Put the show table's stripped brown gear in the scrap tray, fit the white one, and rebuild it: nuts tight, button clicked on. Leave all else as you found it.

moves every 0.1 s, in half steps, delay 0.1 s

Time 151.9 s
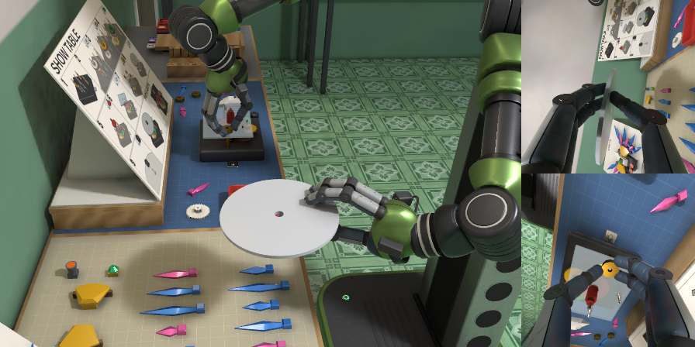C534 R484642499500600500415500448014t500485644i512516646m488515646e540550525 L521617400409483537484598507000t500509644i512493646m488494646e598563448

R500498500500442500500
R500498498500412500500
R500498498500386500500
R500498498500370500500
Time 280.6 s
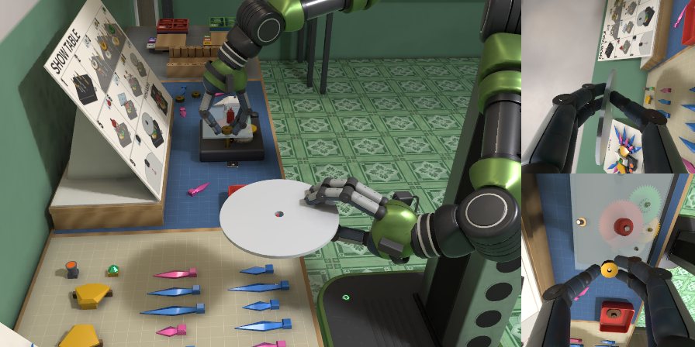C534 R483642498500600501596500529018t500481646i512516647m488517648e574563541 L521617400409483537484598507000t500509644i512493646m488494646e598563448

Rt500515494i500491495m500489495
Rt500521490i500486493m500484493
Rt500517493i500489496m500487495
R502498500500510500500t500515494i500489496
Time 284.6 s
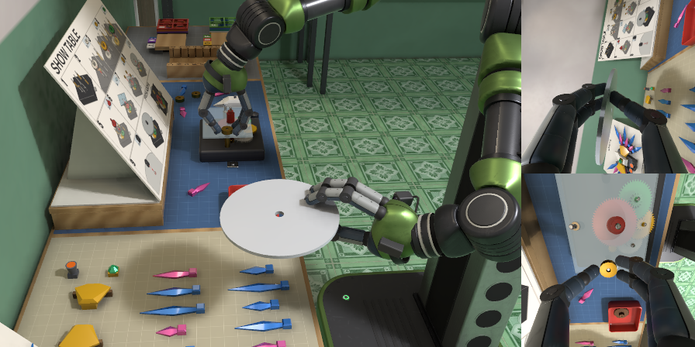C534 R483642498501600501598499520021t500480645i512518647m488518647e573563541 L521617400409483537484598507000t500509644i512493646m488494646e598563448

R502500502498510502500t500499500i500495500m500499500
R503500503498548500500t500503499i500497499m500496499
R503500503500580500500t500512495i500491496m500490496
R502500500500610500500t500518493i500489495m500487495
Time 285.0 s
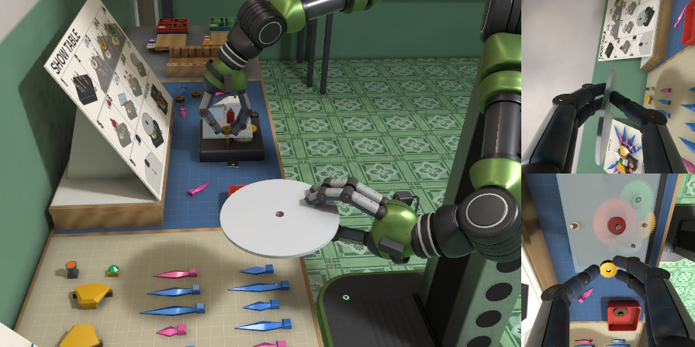C534 R483642499500600500598500517018t500480645i512515647m488517647e574563541 L522617400409483537484598507000t500509644i512493646m488494646e598563448

R502498500502628502500t500518493m500487495
R502498500502640502500t500520492i500489496m500486495
R502498500502644502500t500521491i500487495m500485494
R502498500502646500500t500522490i500486494m500484493
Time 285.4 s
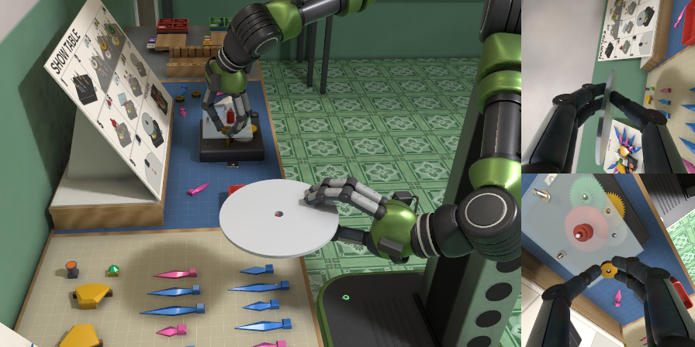C534 R483642499501600499582499443014t500483645i512513646m488515646e568562536 L521617400409483537484598507000t500509644i512493646m488494646e598563448

R502496500502646500500m500483493
R502496500502646498500
R502496500502646498500
R502496500502646498500
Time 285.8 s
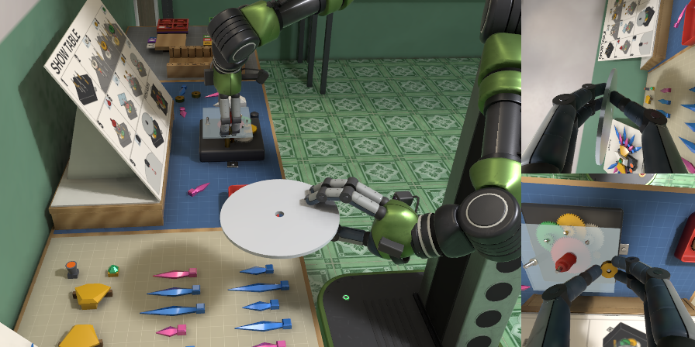C534 R484642499499600499513499401014t500483644i512513646m488515646e556558528 L522617400409483536484598507000t500509644i512493646m488494646e598563448

R502496500500644498500
R502496500500634498500
R502496502501620496500
R502496502501590496500
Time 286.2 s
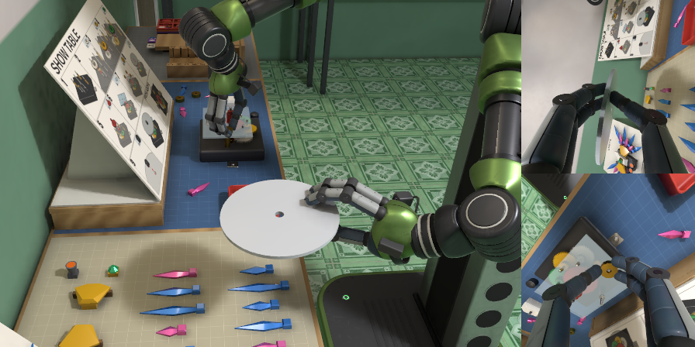C534 R484642499499600500438499422014t500483644i512513646m488515646e544552524 L521617400409483536484598507000t500509644i512493646m488494646e598563448

R503496503500560498500t500516493i500489496m500487495
R503496503498524498500t500506498i500496499m500495499
R503494503498492500500t500499500i500501500m500501500
R501494504498454500500t500498500i500502500m500502500
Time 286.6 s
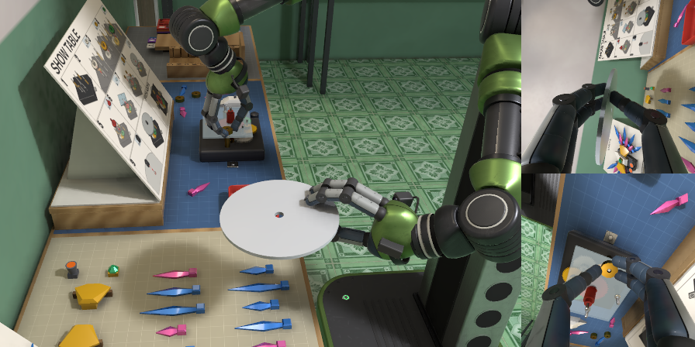C534 R484642498500600501416500445015t500483644i512514646m488516647e540550524 L521617400409483536484598507000t500509644i512493646m488494646e598563448

R501494504500420500500t500497500i500502500m500503500
R502494502500390500500t500497499i500502499m500503499
R502496502500372500500t500497500
R502498500500362500500t500500499
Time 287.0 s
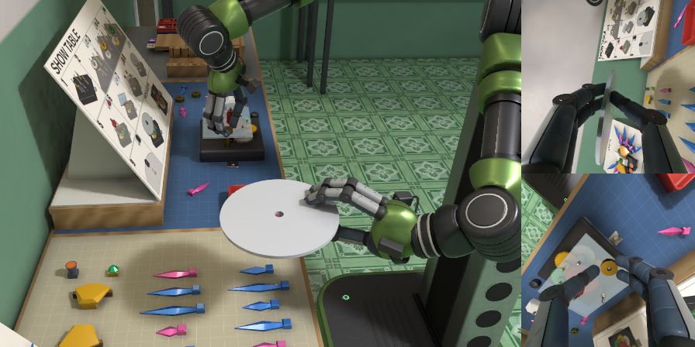C534 R484641499500600499450499413022t500479644i512518646m488519646e543552524 L521617400409483537484598507000t500509644i512493646m488494646e598563448

R502498502502358500500t500501500
R502498502502356500500t500500501i500502500m500502500
R502498502502354500500t500499501i500503500
R500498502502354502500i500503501
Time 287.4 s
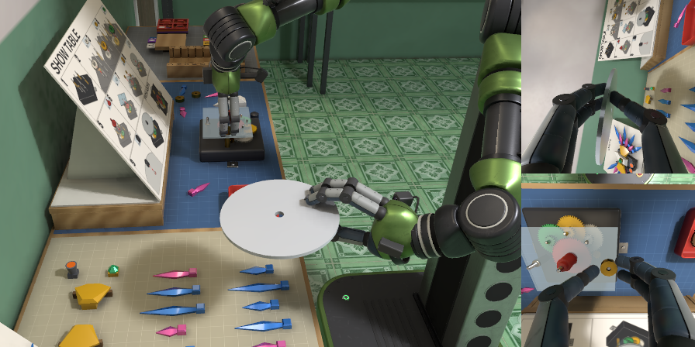C534 R483641499501600499529499404024t500479645i512519646m488521646e555557527 L521617400409483537484598507000t500509644i512493646m488494646e598563448

R500498500500354502500t500499501
R502500500500356502500
R502502500497358503500i500501500
R500502500497366503500
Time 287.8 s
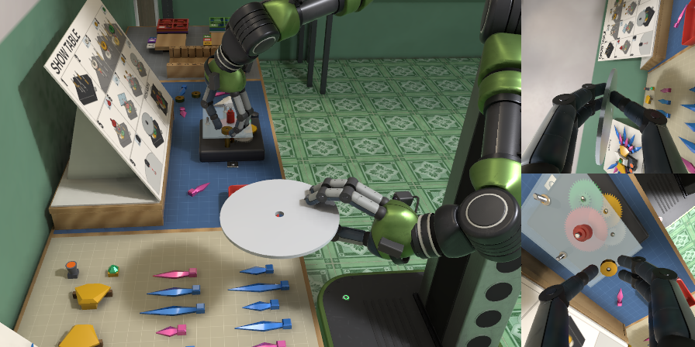C534 R483641499502600501591499458027t500477646i512521647m488522646e567562535 L521617400409483537484598507000t500509644i512493646m488494646e598563448

R498502500497382503500t500505500i500496500m500497501
R498500500497412503500t500506499m500496500
R498500500497442503500t500506500i500495500m500495500
R500498500497468503500t500500499i500495500m500495500
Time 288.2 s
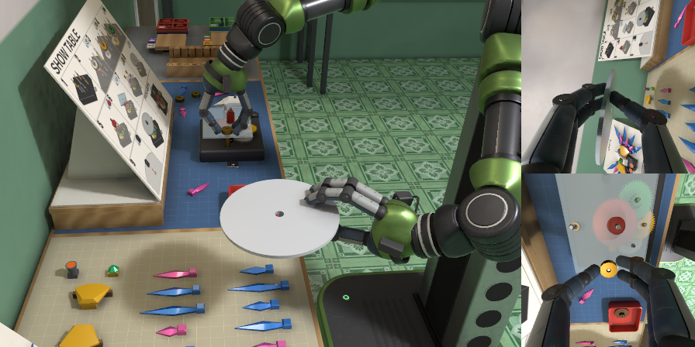C534 R483642499501600501599499516022t500480646i512519647m488520647e573563541 L522617400409483537484598507000t500509644i512493646m488494646e598563448

Rt500499500i500495500m500495500
Rt500502500i500499500m500499500
Rt500511496i500494497m500494497
Rt500519492i500488494m500487494
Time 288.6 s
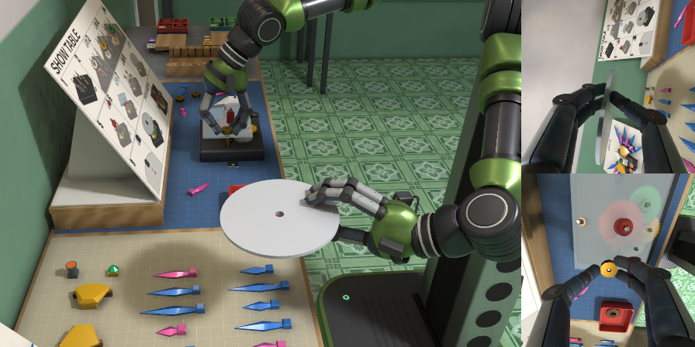C534 R483642498500600500596500529019t500481646i512516647m488517647e575563542 L522617400409483537484598507000t500509644i512493646m488494646e598563448

Rt500524488i500483492m500482492
R502498500500506500500t500522490
R504498501500514500500
R503498503500536500500
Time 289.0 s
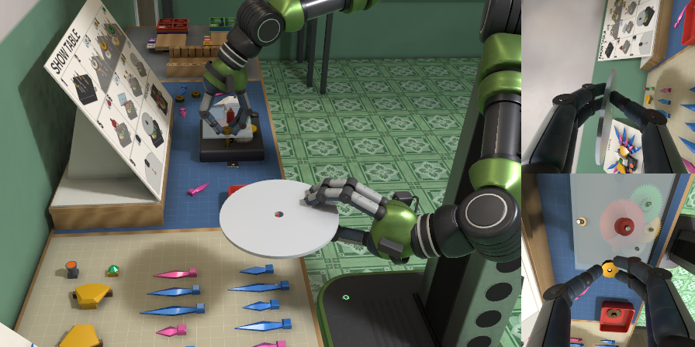C534 R483642498500600500596500528014t500484644i512515646m488516646e574563541 L521617400409483536484598507000t500509644i512493646m488494646e598563448

R503498503500566500500
R505498503500596500500
R506498501500622500500
R505498503500636500500
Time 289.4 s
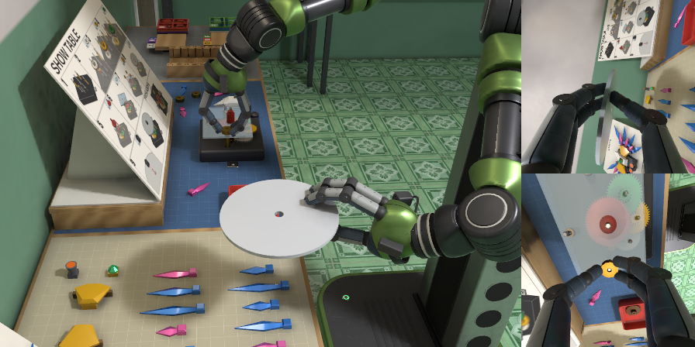C534 R483642498501600500600499498014t500484644i512515646m488515646e573563540 L521617400409483536484598507000t500509644i512493646m488494646e598563448

R504498501502644500500
R504498501502646500500
R504498501504646501500
R504498501502646500500
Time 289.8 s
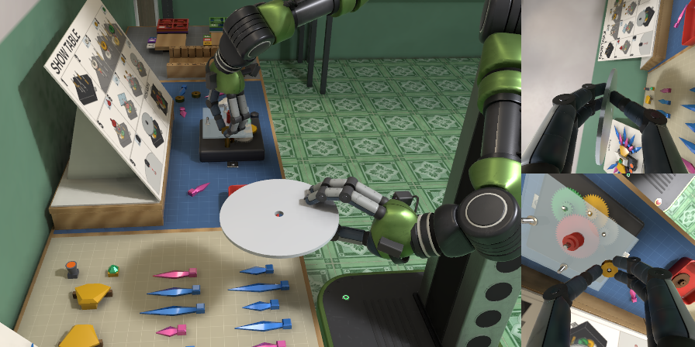C534 R483642499500600499561499421014t500484645i512515645m488515646e564561533 L521617400409483537484598507000t500509644i512493646m488494646e598563448

R504496501502646498500
R504496501502646498500
R504496501502646498500
R504496501500640498500
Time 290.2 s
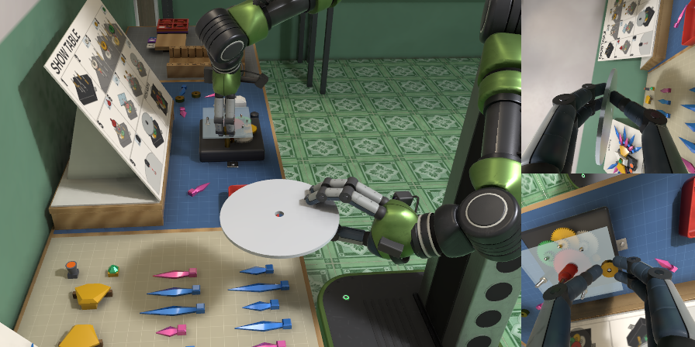C534 R484642499499600499482499402014t500484645i512515645m488515646e551555525 L521617400409483536484598507000t500509644i512493646m488494646e598563448

R504496501500630498500
R504496501501606496500
R504496501501576496500
R504496501498542498500t500511495i500492497m500492497
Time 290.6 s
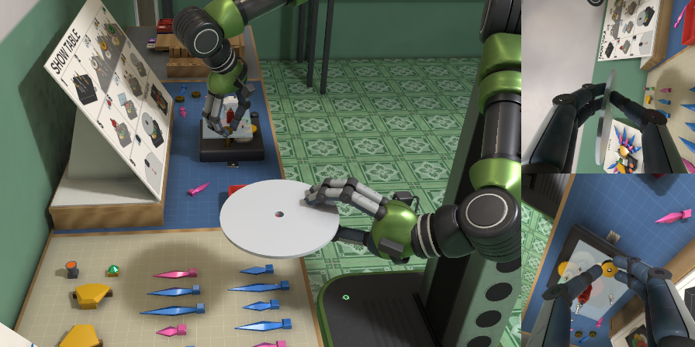C534 R484642499499600500423500436014t500484645i512515645m488515646e541551524 L521617400409483536484598507000t500509644i512493646m488494646e598563448

R504494501498512500500t500499500i500499500m500499500
R502494502498480500500t500498500i500501500m500501500
R502494502500450500500t500498500i500502500m500502500
R502494502500424500500t500497500i500503500m500503500
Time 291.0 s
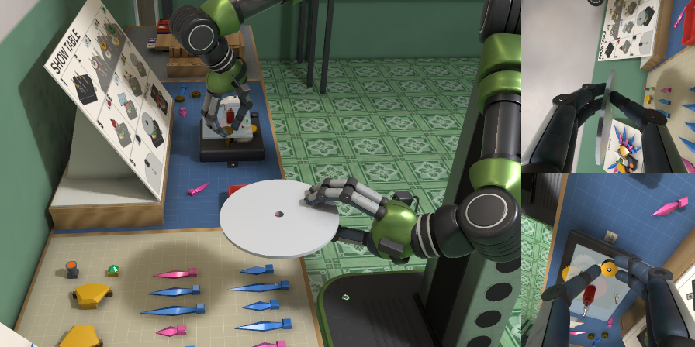C534 R484642499500600500420500440018t500481645i512517646m488517646e540550524 L521617400409483536484598507000t500509644i512493646m488494646e598563448

R502496502500400500500
R502498502500386500500m500502500
R500500502502378500500t500499500i500502500m500502500
R502502502502384500500t500499500i500502500
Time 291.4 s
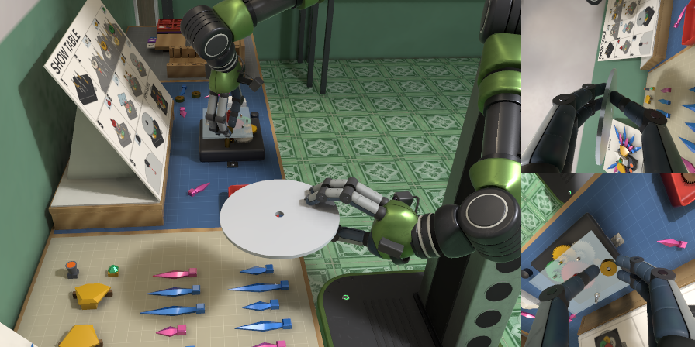C534 R484641499500600499465499406023t500479645i512519646m488520646e545553524 L521617400409483536484598507000t500509644i512493646m488494646e598563448

R502502502502394500500t500498500i500502500
R502502502502416502500t500504500i500496500m500495500
R502500502502440502500t500504500m500495500
R502500502500464502500
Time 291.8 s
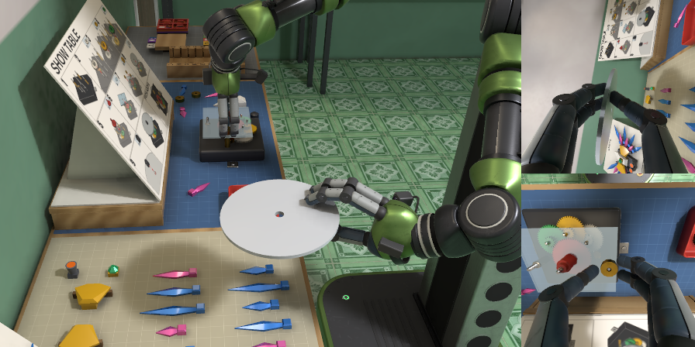C534 R483642499500600500522500402022t500480645i512519646m488519646e554557526 L522617400409483537484598507000t500509644i512493646m488494646e598563448

Rt500504500i500496500m500495500
Rt500502499i500498499m500498499
Rt500511496i500491497m500491497
Rt500519491i500485494m500485494
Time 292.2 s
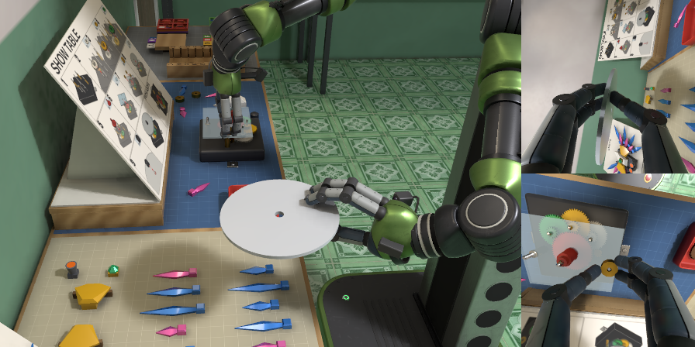C534 R483642499500600500533500405017t500482645i512517646m488516646e557558528 L521617400409483536484598507000t500509644i512493646m488494646e598563448

Rt500521490i500483493m500483493
R502498502500502500500m500483493
R502498500500508500500i500484494
R502498500500520500500m500482493
R502498500500542500500
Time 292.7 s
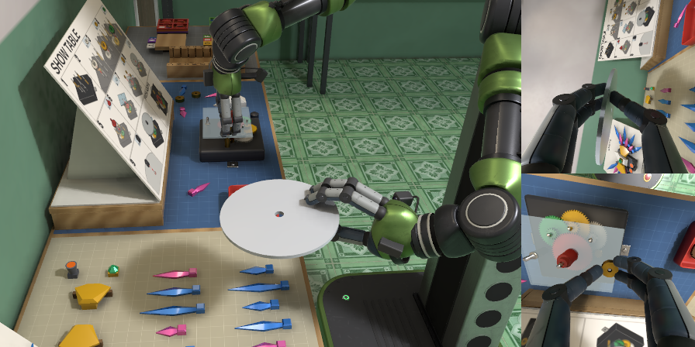C534 R483642499500600500530500405014t500484644i512515646m488515646e557558528 L521617400409483537484598507000t500509644i512493646m488494646e598563448

R502498500500566500500
R502498500500592500500
R502498500500610500500
R502498500500612500500
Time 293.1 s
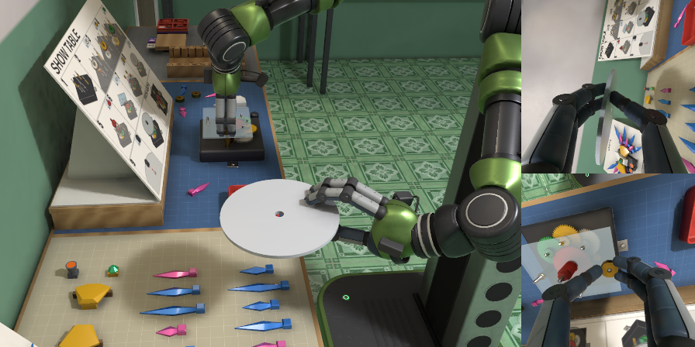C534 R484642499500600500491500400014t500484644i512515646m488515646e552556525 L521617400409483536484598507000t500509644i512493646m488494646e598563448

R502496500500600498500
R502496500500576498500
R502496502500550498500
R502498502500528498500
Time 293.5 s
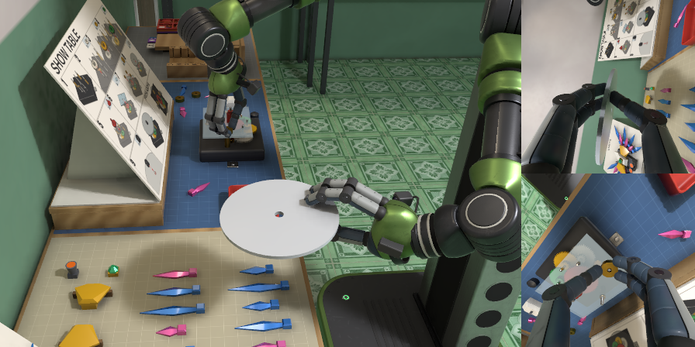C534 R484642499500600500442500419014t500484644i512515646m488515646e543552523 L521617400409483536484598507000t500509644i512493646m488494646e598563448

hold
hold
hold
hold
hold
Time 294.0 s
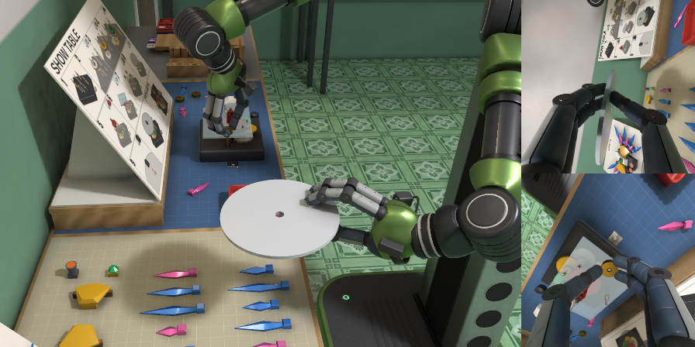C534 R484642499501600500435500424015t500483644i512515646m488516646e542551523 L521617400409483536484598507000t500509644i512493646m488494646e598563448

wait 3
Rt500510496i500492497m500491496
R501498504t500499500i500499500m500499500
Rt500499500i500501500m500501500
Rt500498500i500503500m500502500
R503498503t500497500i500503500m500503500
Rt500494501i500506500m500507500
Ri500506500m500506500
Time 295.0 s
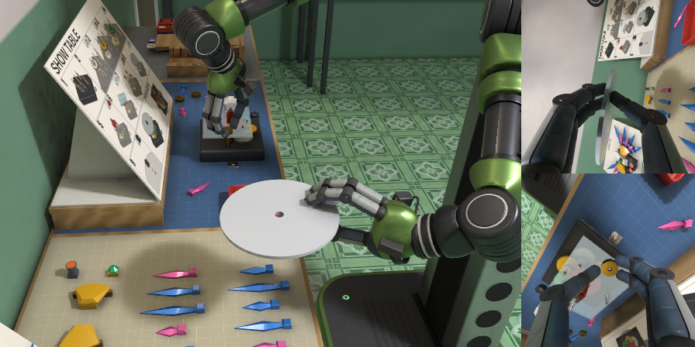C534 R484642499501600500435500424022t500480644i512519646m488519647e542551523 L521617400409483536484598507000t500509644i512493646m488494646e598563448

hold
Ri500502500
hold
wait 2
R502482502500486502500t500499500
